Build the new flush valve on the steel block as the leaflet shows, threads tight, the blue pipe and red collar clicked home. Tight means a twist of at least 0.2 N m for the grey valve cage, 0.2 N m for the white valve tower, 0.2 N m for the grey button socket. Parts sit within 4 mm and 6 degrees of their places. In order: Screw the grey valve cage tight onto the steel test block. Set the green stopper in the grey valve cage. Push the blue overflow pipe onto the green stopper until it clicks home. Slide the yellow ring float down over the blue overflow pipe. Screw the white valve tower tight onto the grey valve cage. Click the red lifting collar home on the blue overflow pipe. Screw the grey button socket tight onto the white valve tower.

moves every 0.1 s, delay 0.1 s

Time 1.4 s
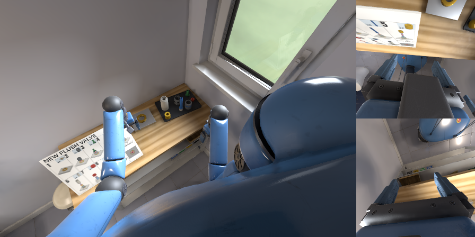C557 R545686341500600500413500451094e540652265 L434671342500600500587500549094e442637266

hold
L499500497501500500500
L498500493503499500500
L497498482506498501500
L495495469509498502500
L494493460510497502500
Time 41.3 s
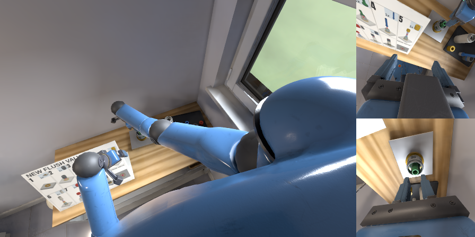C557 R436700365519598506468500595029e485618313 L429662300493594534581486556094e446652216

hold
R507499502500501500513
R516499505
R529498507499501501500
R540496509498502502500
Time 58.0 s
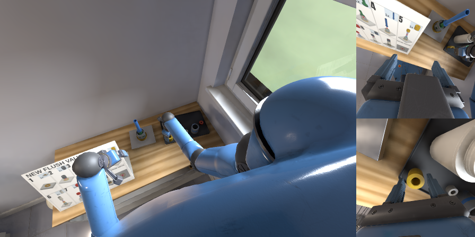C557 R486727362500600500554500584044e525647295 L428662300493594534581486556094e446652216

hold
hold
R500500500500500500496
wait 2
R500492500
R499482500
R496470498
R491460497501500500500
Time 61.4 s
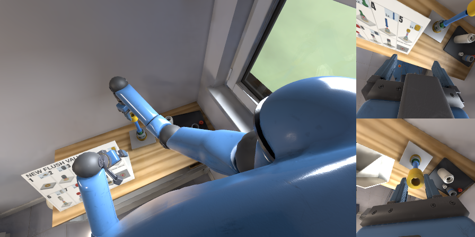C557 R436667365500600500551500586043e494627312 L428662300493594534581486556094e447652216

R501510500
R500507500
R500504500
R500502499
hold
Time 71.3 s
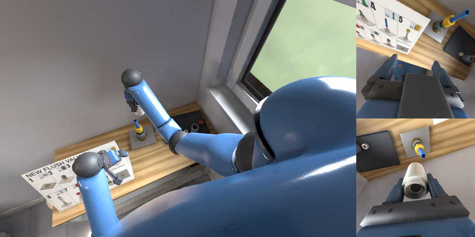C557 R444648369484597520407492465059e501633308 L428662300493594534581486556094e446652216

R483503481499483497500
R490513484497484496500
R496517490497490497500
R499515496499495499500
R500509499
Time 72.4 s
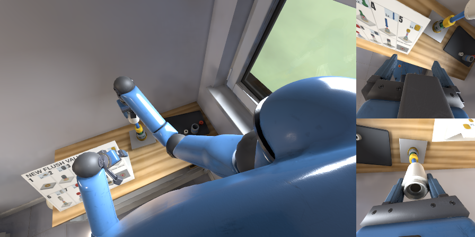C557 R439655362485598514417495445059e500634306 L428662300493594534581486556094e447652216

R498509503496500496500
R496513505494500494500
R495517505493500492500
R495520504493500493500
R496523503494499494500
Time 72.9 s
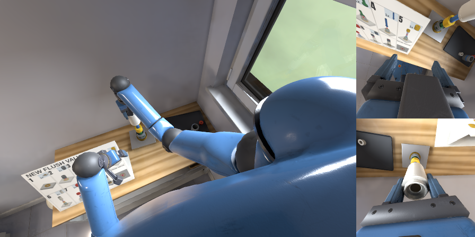C557 R437664364497600502417499445059e495628311 L428662300493594534581486556094e447652216

R498527502
R500531500
R501533499
R501532499
R500526499
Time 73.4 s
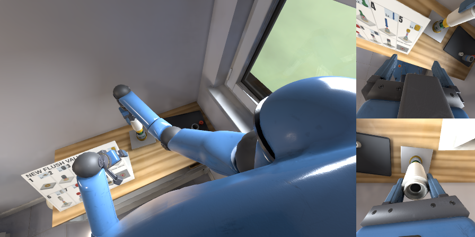C557 R436681365500600500417500444059e495628311 L428662300493594534581486556094e446652216

R500519500
R500510500
R500505500
hold
hold
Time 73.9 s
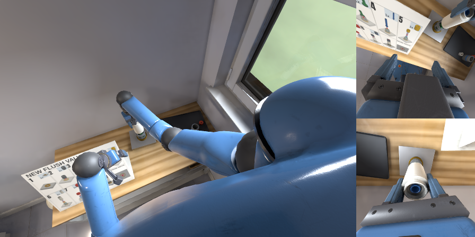C557 R436687365500600500417500444059e495629311 L428662300493594534581486556094e447652216

hold
R500506499
R500514499
R500516499
R500514500
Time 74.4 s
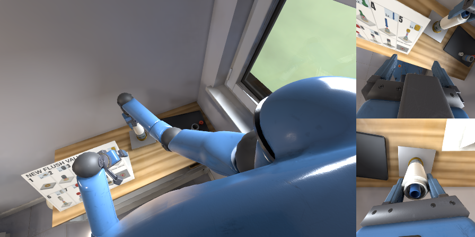C557 R436692364500600500417500444059e495628311 L428662300493594534581486556094e446652216

R500511500
R500507500500502500500
R500503500500508500500
R501502499500515500500
R501502499500518500500
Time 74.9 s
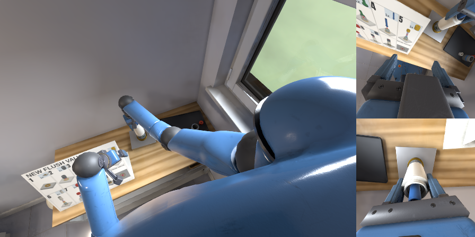C557 R436695365500600500411500454059e495628311 L428662300493594534581486556094e446652216

R501502499499517500500
R501502499500511500500
hold
hold
R501502499499523500500
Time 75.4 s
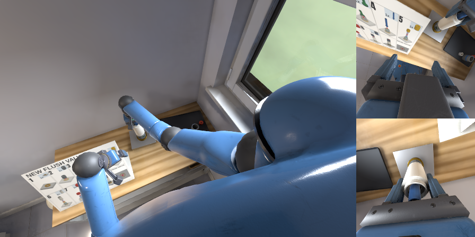C557 R436695365500600500405500469059e495628311 L428662300493594534581486556094e446652216

R500502499499545500500
R500502499500552500500
R500502499500553500500
R500502499500553500500
R500502499500554500500
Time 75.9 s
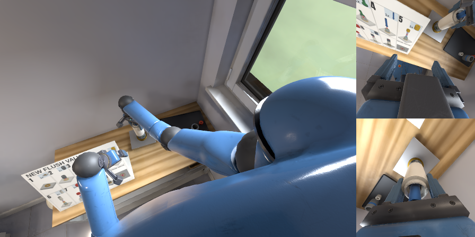C557 R436695365500600500418500558059e494628311 L428662300493594534581486556094e446652216

R500502499500554500500
R500502499499553500500
R500502500499553500500
R500502499500553500500
R500502500500553500500
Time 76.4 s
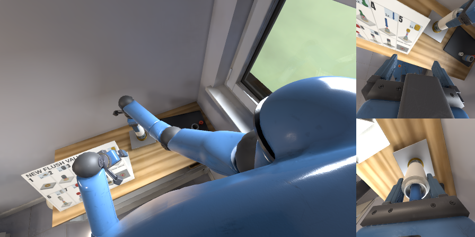C557 R436695365500600500505500600059e494628311 L428662300493594534581486556094e446652216

R500503500499550500511
R500503500499532500500
hold
hold
hold
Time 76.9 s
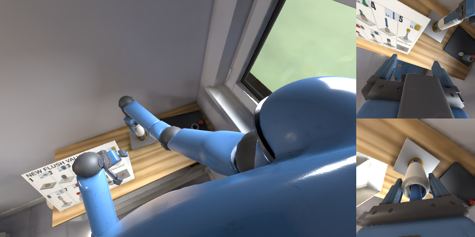C557 R436696365500600500550500586070e494628311 L428662300493594534581486556094e446652216

R500499500500500500500
R501499499500496500500
R501499499500477500500
R500499499500457500500
R500499500500447500500
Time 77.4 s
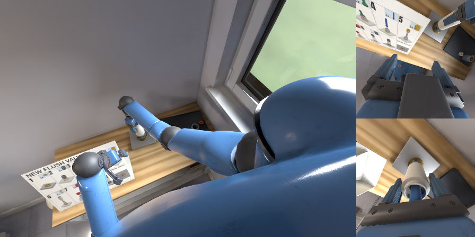C557 R436696365500600500519500598070e494628311 L428662300493594534581486556094e446652216

R500500500500445500500
R500500500500445500500
R500499500500445500500
R500499500500445501500
R500499500500445501500
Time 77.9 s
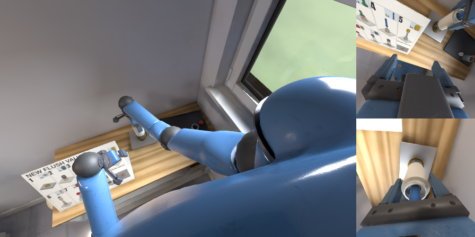C557 R436696365500600500424500565070e495628311 L428662300493594534581486556094e446652216

R501500500500445500500
R500500500500445500500
R500499500500445500500
R500499500500445500500
R500500499500445500500
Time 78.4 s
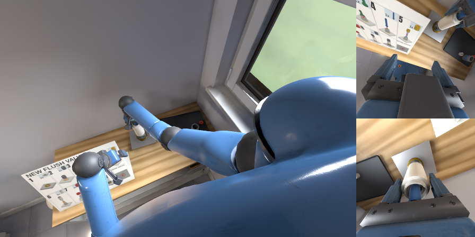C557 R436696365500600500406500467070e495628311 L428662300493594534581486556094e446652216

R500500499500445500500
R500499500500445500500
R500499500500445500500
R500499500500445500500
R500500500500445500500
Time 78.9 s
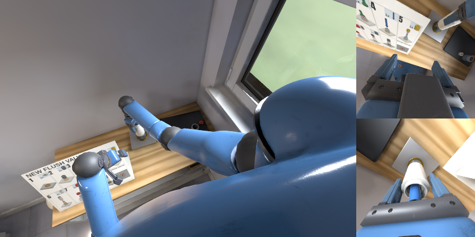C557 R436696364500600500481500402070e495628311 L428662300493594534581486556094e446652216

R500500500500445500500
R501499500500445500500
R501499500500445500500
R500500500500445500500
R500500500500445500500
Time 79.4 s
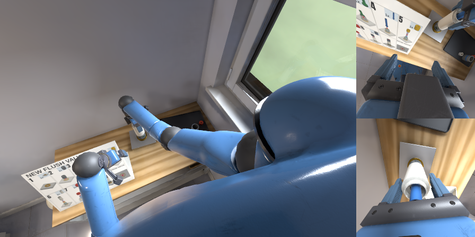C557 R436696365500600500582500443070e494628311 L428662300493594534581486556094e446652216

R500499500500445501500
R500499499500445501500
R500499499500449500500
R500499500500468500500
R500500500500489500500
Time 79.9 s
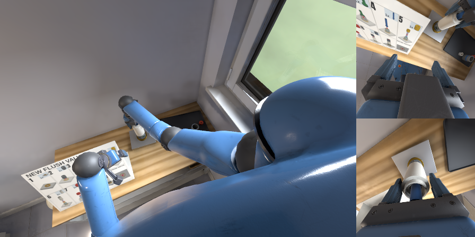C557 R436695364500600500598500519070e495628311 L428662300493594534581486556094e446652216

hold
R500500500500500500484
hold
hold
hold
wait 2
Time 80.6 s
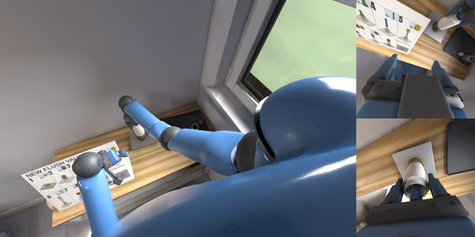C557 R436695365500600500598500520059e495628311 L428662300493594534581486556094e446652216

hold
hold
R500499500500524500500
R500500500500547500500
R501500500500554500500
R501500500500555500500
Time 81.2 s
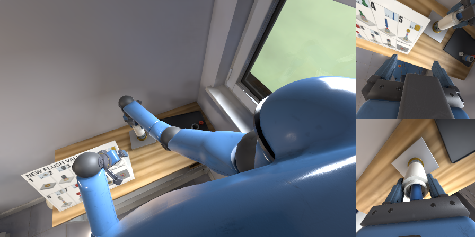C557 R436695365500600500594500466059e495628311 L428662300493594534581486556094e446652216

R500500500500555499500
R500500500500555499500
R501500499500555500500
R501500500500555499500
R500500500499555499500
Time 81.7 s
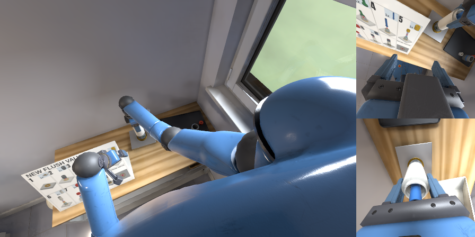C557 R436696365500600500517500402059e495628311 L428662300493594534581486556094e446652216

R501500499500555500500
R501500499500555499500
R500500500499555499500
R501500500499555500500
R501500499500555500500
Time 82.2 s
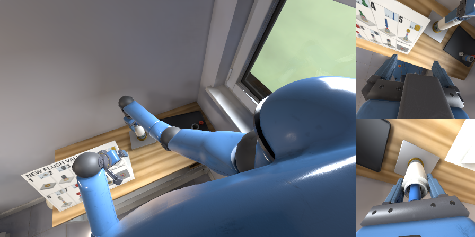C557 R436696365500600500423500436059e495628311 L428662300493594534581486556094e446652216

R500500499499555499500
R500500500499556500500
R501500499500556500500
R500500500500555500500
R500500500499555500500
